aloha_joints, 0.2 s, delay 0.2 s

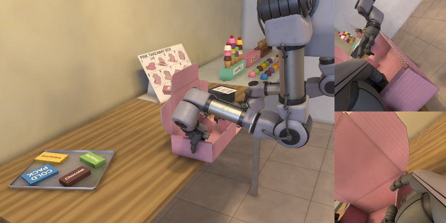R joints -21 11 104 88 -49 0, 353 -100 850, 0 98 -22, 100 -2 -9, 16, tips 24 44 94, 26 110 121, 5 41 64, -11 38 58, -27 36 54. L joints -11 -9 116 34 -93 -92, 347 110 825, 24 -9 -97, 2 100 -9, 18, tips 15 -29 125, 22 -64 126, 5 -62 126, -11 -41 61, -27 -38 60. Torso joints 518. Base. Camera -138 1013 1387, 52 -77 -37, -84 -53 -6
[-0.200, -0.156, 2.030, 0.596, -1.624, -1.610, 0.19, 0.015, -0.029, 0.125, 0.022, -0.064, 0.126, 0.005, -0.062, 0.126, -0.011, -0.041, 0.061, -0.027, -0.038, 0.060, -0.358, 0.186, 1.820, 1.537, -0.857, -0.006, 0.17, 0.024, 0.044, 0.094, 0.026, 0.110, 0.121, 0.005, 0.041, 0.064, -0.011, 0.038, 0.058, -0.027, 0.036, 0.054, 0.518, 0.000, 0.000, 0.000]

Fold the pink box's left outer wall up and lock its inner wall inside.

[-0.192, -0.140, 2.028, 0.616, -1.646, -1.579, 0.00, 0.016, -0.046, 0.120, 0.021, -0.055, 0.123, 0.005, -0.055, 0.123, -0.011, -0.041, 0.060, -0.027, -0.038, 0.058, -0.357, 0.191, 1.804, 1.568, -0.855, -0.035, 0.17, 0.024, 0.044, 0.094, 0.027, 0.110, 0.121, 0.005, 0.041, 0.064, -0.011, 0.038, 0.058, -0.027, 0.036, 0.054, 0.517, 0.000, 0.000, 0.000]
